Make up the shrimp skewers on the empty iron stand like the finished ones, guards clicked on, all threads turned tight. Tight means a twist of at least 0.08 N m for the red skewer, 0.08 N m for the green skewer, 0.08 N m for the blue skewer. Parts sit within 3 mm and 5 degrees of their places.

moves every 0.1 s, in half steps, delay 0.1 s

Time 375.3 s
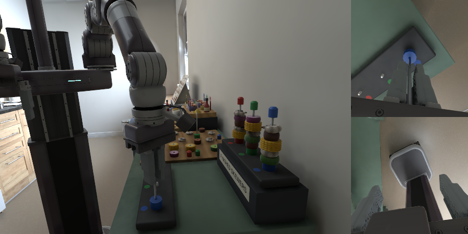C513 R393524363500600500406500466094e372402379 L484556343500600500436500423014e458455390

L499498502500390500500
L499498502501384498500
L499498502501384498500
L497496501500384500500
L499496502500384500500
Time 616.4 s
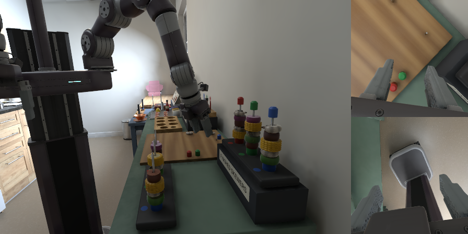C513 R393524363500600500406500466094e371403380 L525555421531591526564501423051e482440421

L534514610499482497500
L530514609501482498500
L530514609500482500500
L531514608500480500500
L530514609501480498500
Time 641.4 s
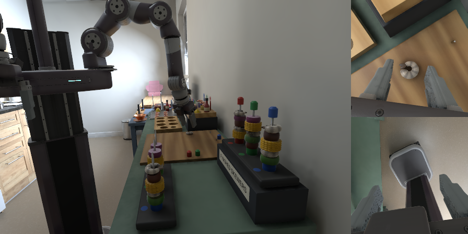C513 R393524363500600499406500466094e371403380 L515564478525592532579500438051e486444459

L503516499
L499524497
L498530499
L497532501
L497524501
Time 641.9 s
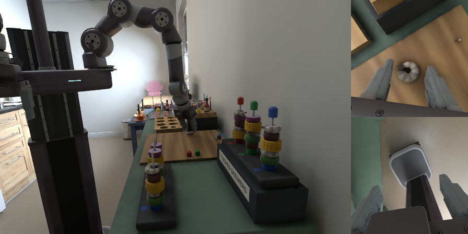C513 R393524363500600499406500466094e371403380 L515571478525591533579500439051e487451459

L498514499
hold
hold
hold
L497498501500500500481
hold
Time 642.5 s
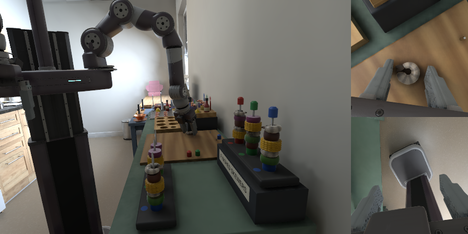C513 R393524363500600499406500466094e371403380 L515573478525591532579500439051e488453458

hold
hold
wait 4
L496496500
hold
hold
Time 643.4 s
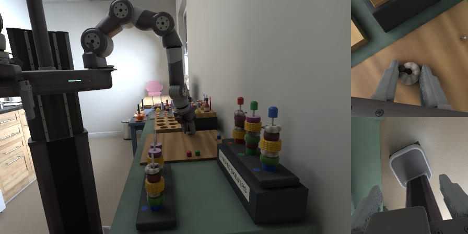C513 R393524363500600499406500466094e371403380 L515573478525591533579500439035e487453458

hold
Re499500502 L494484491498502499500e502484497
L487468480498506499500
L479456455500510500500
L466452434500512500500
L460450418500514500500
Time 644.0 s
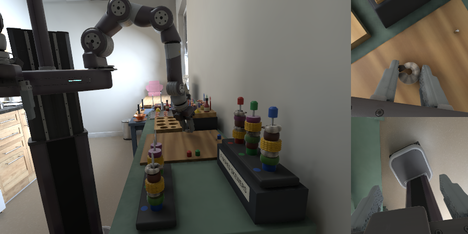C513 R393524363500600499406500466094e371403380 L513568473526591531577500436035e486447455

L455454410500516500500
L455458407499516502500
L454460404499516502500
L454462404500514500500
L454464404500516500500
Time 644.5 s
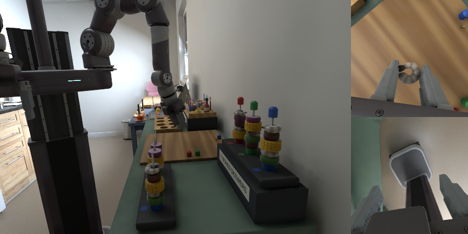C513 R393524363500600499406500466094e371403380 L502557449530591527567500426035e476435436

L454464404499516502500
L454464404499516502500
L454464404500516500500
L454464404500516500500
L455464403499516502500
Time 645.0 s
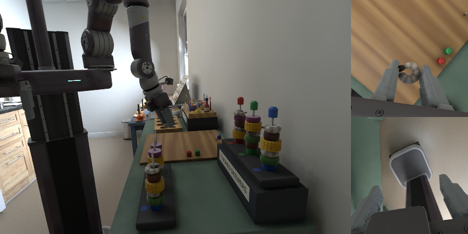C513 R393524363500600499406500466094e371403380 L490547424534591523556500417035e463426417

L456466401499516502500
L458466402499516502500
L459466400499518502500
L465468402497518501500
L473470409498516499500
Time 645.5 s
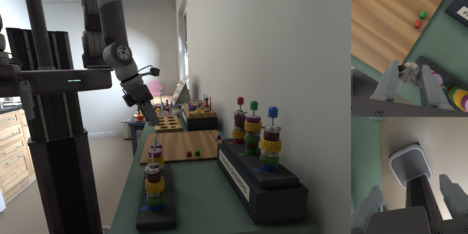C513 R393524363500600499406500466094e371403380 L478538399537591518543500410035e448419405

L491480432500514500500
L508490458499510502500
L512498481
hold
hold
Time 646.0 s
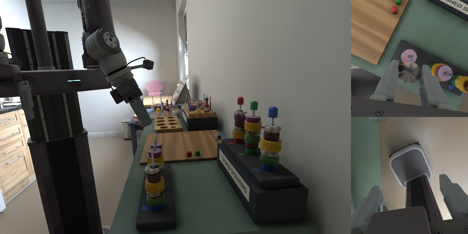C513 R393524363500600500406500466094e371403380 L476534383538591514534500406035e443418401

hold
L508498505
L521500508
L526500512
L524502511
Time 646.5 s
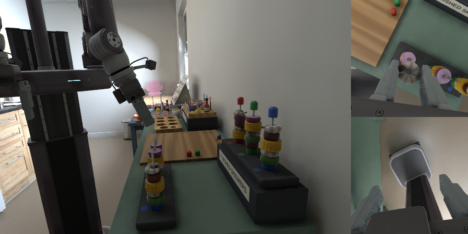C513 R393524363501600500406500466094e371403380 L479534384538591513534500406035e445418401

L515504507
L507508504
L501510503
L499514502
L497520501
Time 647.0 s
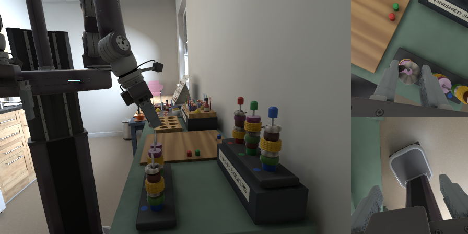C513 R393524363500600500406500466094e371403380 L482537385538591513534500406035e448421401

L499528502
L499544502
L499556502
L496546502
L497524501
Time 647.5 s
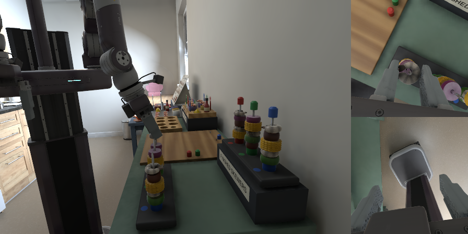C513 R393524363500600499406500466094e371403380 L483546385538591514534500406035e450428398

L499506502
L498500503
hold
hold
L499498502500500500513
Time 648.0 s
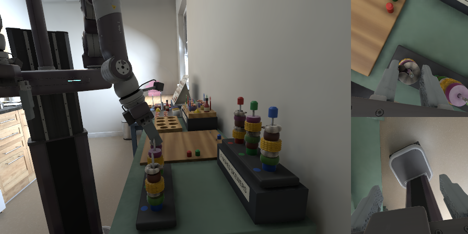C513 R393524363500600500406500466094e371403380 L482550385538591513534500406035e450431397

hold
hold
hold
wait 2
L499480502
L499460502
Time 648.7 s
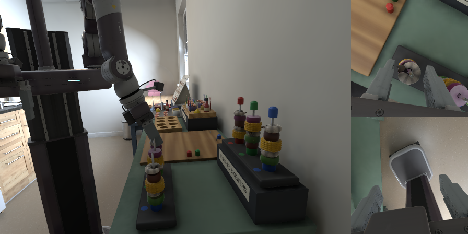C513 R393524363500600500406500466094e371403380 L482550385538591513534500406048e450431397

L500432500
L502414504
L515410521503496499500
L534422540503492499484
L552462559500490500500
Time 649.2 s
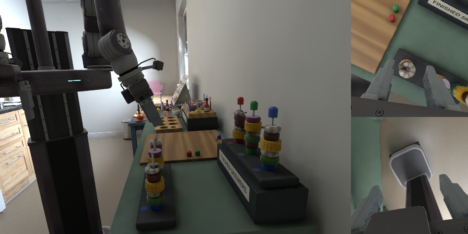C513 R393524363500600500406500466094e371403380 L485530388538591514535500406048e448414407

L564506574500490500500
L568532579500490500500
L568542579500490500500
L565542580500490500500
L565542580501490498500
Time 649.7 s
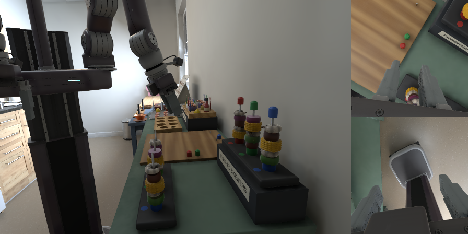C513 R393524363500600500406500466094e371403380 L500533404536592517543500410032e460417414

L566542578501490498500
L566542578501490498500
L566542578501490498500
L568542576501490498500
L566542575499490497500
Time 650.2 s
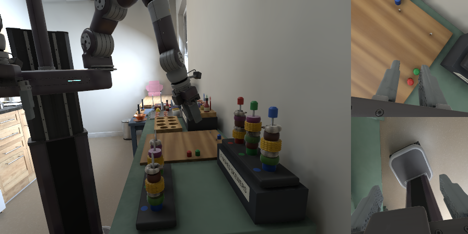C513 R393524363501600500406500466094e371403380 L518544424535592521551500414032e476427425

L565542577499490497500
L565540577501490498500
L568540576501490498500
L565540572499490497500
L560536566499490497500
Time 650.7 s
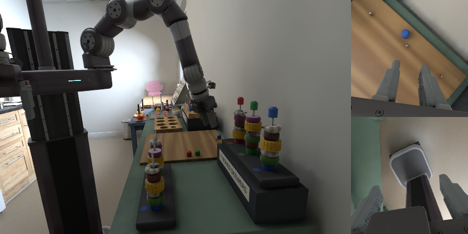C513 R393524363501600499406500466094e371403380 L536556444533592524558500419032e490440438

L547528553
L533518538501496498500
L516508520
hold
hold
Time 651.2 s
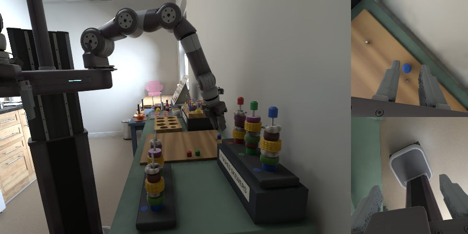C513 R393524363500600499406500466094e371403380 L548563456532591525563500422032e495450446

hold
L497514501500498500500
L496530502
L496540502
L497536501
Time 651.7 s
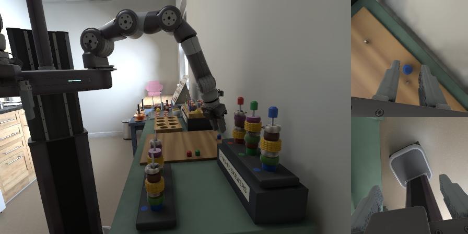C513 R393524363500600499406500466094e371403380 L547567456531591526564500423032e496455446

L496528500
L496516500
hold
hold
hold
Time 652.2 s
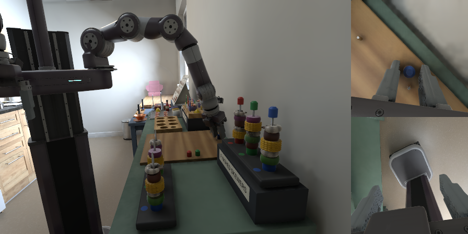C513 R393524363500600499406500466094e371403380 L547573456531591526564500423032e497459446

L499498502500500500468
hold
L497498501
hold
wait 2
L497480498
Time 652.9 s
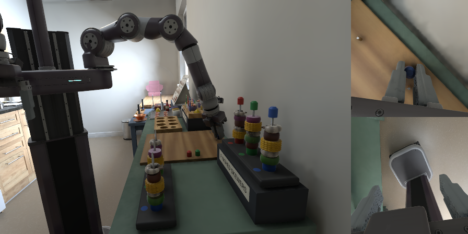C513 R393524363500600499406500466094e371403380 L547573456531591526564500423017e497459446

L494460494500502500500
L487438480500504500500
L476426463500504500500
L464426444500504500500
L454436428499506502500
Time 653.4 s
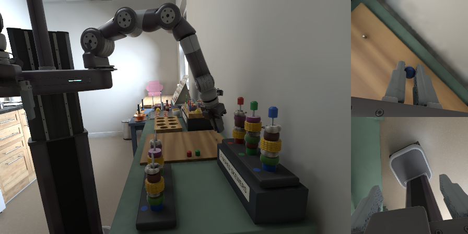C513 R393524363500600499406500466094e371403380 L545560450533591525561500421017e493444441

L448450417499508502500
L444462412501508503500
L444470410502508501500
L445476408500508500500
L444480405499508502500
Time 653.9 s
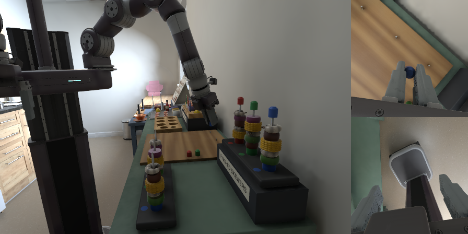C513 R393524363500600499406500466094e371403380 L533549431534591523557500418017e485435429

L443482407499508502500
L444482405500508500500
L444482405500508500500
L444482405499508502500
L444482405499508502500
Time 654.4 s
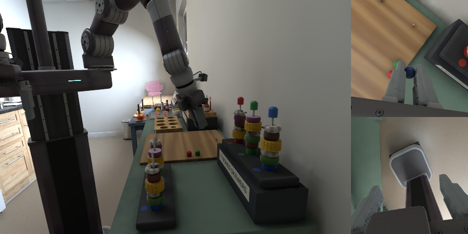C513 R393524363500600499406500466094e371403380 L519545406535591521551500414017e473431414

L444482405500508500500
L444482405500508500500
L444484405497508501500
L446482406497508501500
L446482406500508500500
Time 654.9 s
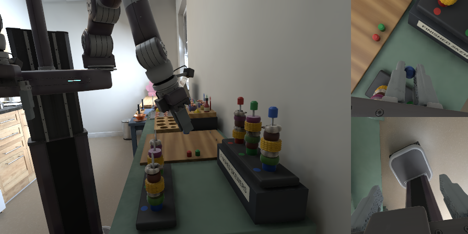C513 R393524363500600499406500466094e371403380 L504540381537591518545500411017e461430401

L447482405500508500500
L447482405499508502500
L446482406499510502500
L447484412498508499500
L453486418498508499500
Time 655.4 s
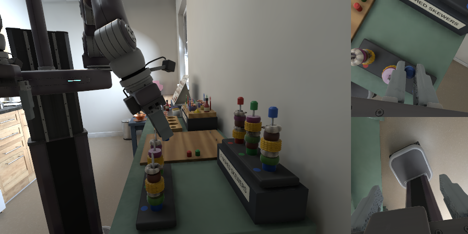C513 R393524363500600499406500466094e371403380 L489535354537591515537501407017e446435390

L463488436
L475490458499504502500
L487494480
hold
hold
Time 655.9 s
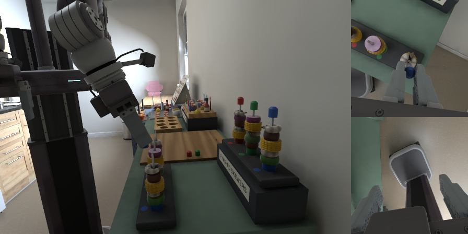C513 R393524362500600500406500466094e371403380 L481533342538592514534500406017e442439386

hold
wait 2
L501498503
L502498504
hold
hold
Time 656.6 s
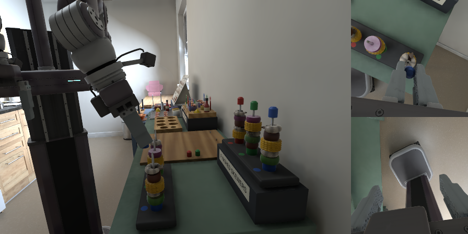C513 R393524363500600500406500466094e371403380 L481533342538592514534500406017e442439386

hold
L505498503501500498500
L511500505
L515502507
L513502509498500499500
L507506507
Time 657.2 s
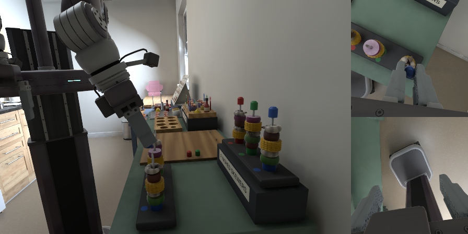C513 R393524363500600500406500466094e371403380 L484533342538591514534500406017e444439386

L504510505
L501512503
L499512502
L499514502
L499516502
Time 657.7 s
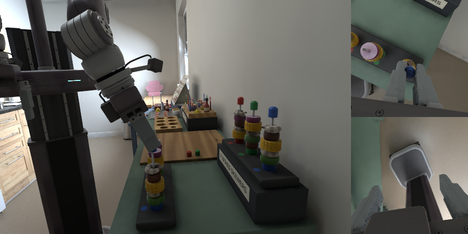C513 R393524363500600500406500466094e371403380 L485536343539591514534500406017e444441386

L499514502
L499512502
hold
hold
hold
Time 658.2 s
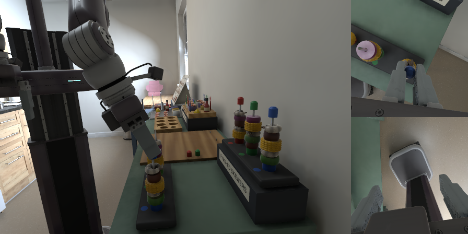C513 R393524363500600500406500466094e371403380 L485540343539591514534500406017e445444385

L501498503500500500511
hold
hold
hold
L498494503
L502476504
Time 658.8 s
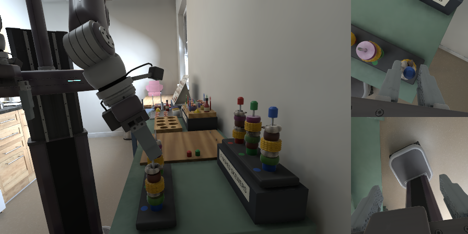C513 R393524363500600500406500466094e371403380 L485540343539591514534500406028e445443385

L507460504
L510468506
L510486506
L507498504
hold
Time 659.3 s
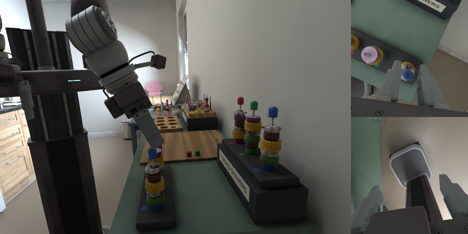C513 R393524363500600500406500466094e371403380 L487534344539591514534500406028e445440387

hold
L498498503500500500472
hold
L499498502
hold
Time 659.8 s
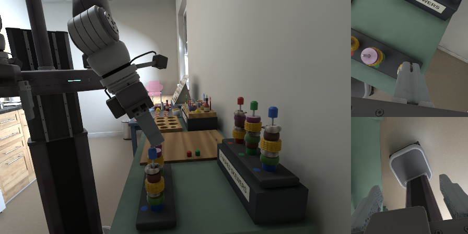C513 R393524363500600500406500466094e371403380 L487534344539591514534500406000e446440387

hold
L499506502
L499514502
L500518504
L500520504
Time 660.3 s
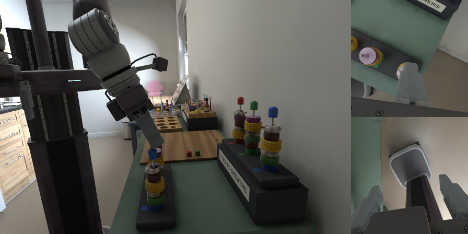C513 R393524363501600499406500466094e371403380 L488536344539591513534499406000e446441387

L501526506
L502530504
hold
hold
L502518504
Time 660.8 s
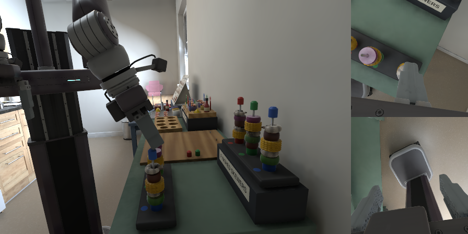C513 R392524363501600499406500466094e371403380 L487536344539591513534499406000e446442386

L501508503
L501498503
L499490502500500500528
L499488502
hold
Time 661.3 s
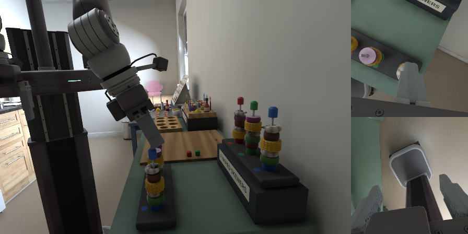C513 R393525362500600500406500466094e371403380 L488535343539591514534500406011e446441387

L497496505
L498500503
L493508500
L488518497
L488526497
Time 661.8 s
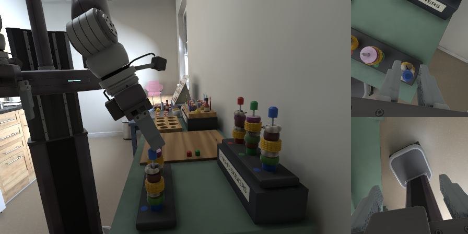C513 R393524363500600500406500466094e371403380 L486537343539591514534500406028e445441386

L491526499
L494516501
L496506502
hold
hold
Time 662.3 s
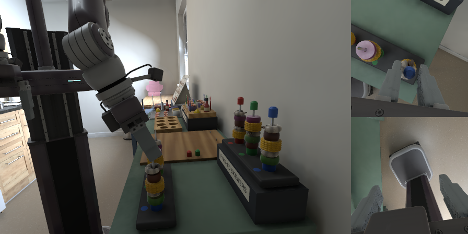C513 R393524363500600500406500466094e371403380 L485541343539591514534500406028e445444385

L499498502500500500497
L499498502500500500496
hold
L501498503500500500497
hold
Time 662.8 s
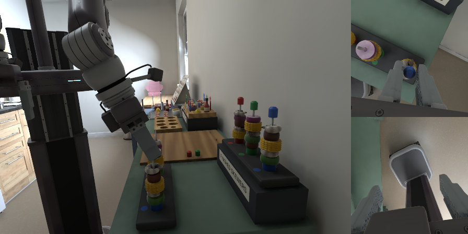C513 R393524363500600500406500466094e371403380 L485541343539591514534500406021e445444385

L499498502500500500497
hold
L499498502500500500497
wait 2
L499498502500500500496
L499494502500500500509
L499490502
L499486502
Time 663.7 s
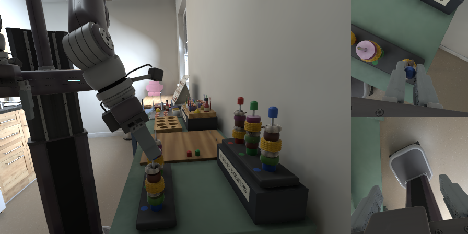C513 R393524363500600500406500466094e371403380 L485541343539591514534500406017e445444385

L499482502
hold
hold
hold
hold
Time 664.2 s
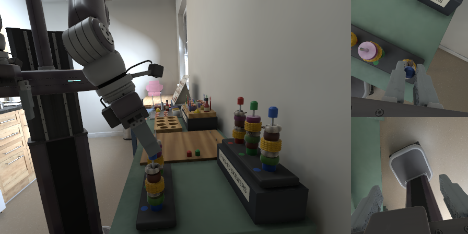C513 R393524363500600499406500466094e371403380 L485539343539591514534500406018e445443386

hold
hold
L499498502500500500514
hold
hold
hold
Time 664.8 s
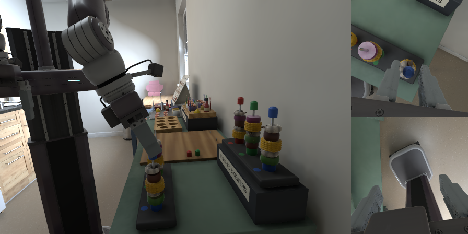C513 R393524363500600500406500466094e371403380 L485538343539591514534500406032e445443386

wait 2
L500480504
L501462513
L514458537498502499500
L526472567
L537500587500502500500
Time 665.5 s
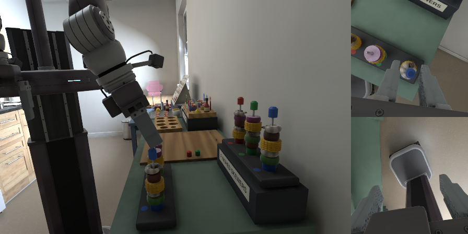C513 R393525362501600500406500466094e371403380 L487532348539591513533499406032e446433390

L541528595502502501500
L540544597502502501500
L540546597500502500500
L539544596500502500500
L537544595500502500500
